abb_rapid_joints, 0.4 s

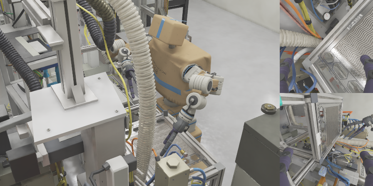R joints 87 0 -48 99 -68 -18 96, 384 164 508, 18 89 -43, 9 42 90, 126, tips 0 -73 147, 0 74 146. L joints 148 56 -124 41 -84 22 118, 490 620 513, 59 -2 -81, -59 -70 -41, 126, tips 0 74 146, 0 -74 147. Torso joints 322. Camera 1062 1417 1434, -41 -72 -56, -87 49 1
T_ROB_R: MoveAbsJ [86.7,0.1,-48.0,99.4,-68.1,-17.6,95.8], vmax, fine, tool0;
T_ROB_R: g_MoveTo 126.1;
T_ROB_R: Set_thumb [0.0,-73.3,146.6];
T_ROB_R: Set_index [0.0,74.1,146.5];
T_ROB_L: MoveAbsJ [147.8,56.0,-123.7,40.9,-83.8,22.0,117.7], vmax, fine, tool0;
T_ROB_L: g_MoveTo 126.1;
T_ROB_L: Set_thumb [0.0,74.1,145.8];
T_ROB_L: Set_index [0.0,-74.4,146.7];
Set_torso [321.5];

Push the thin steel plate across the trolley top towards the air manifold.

T_ROB_R: MoveAbsJ [91.3,4.1,-49.3,104.7,-70.0,-16.5,105.0], vmax, fine, tool0;
T_ROB_R: Set_thumb [0.0,-74.3,145.6];
T_ROB_R: Set_index [0.0,74.2,146.5];
T_ROB_L: MoveAbsJ [148.7,56.1,-130.6,38.0,-82.1,39.9,126.9], vmax, fine, tool0;
T_ROB_L: Set_thumb [0.0,74.6,146.0];
T_ROB_L: Set_index [0.0,-74.7,146.4];
Set_torso [324.3];
